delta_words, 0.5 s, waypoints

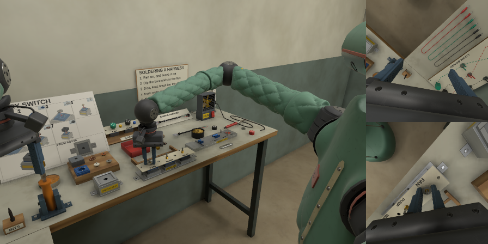R -135 480 803, 0 100 0, -100 0 -6, 22. L -329 273 372, 0 100 0, -31 0 -95, 110. Base. Camera 535, 0 37 93, 100 1 0

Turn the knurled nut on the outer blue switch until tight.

R right 0 cw 25 open 10 L right 0 B500500500
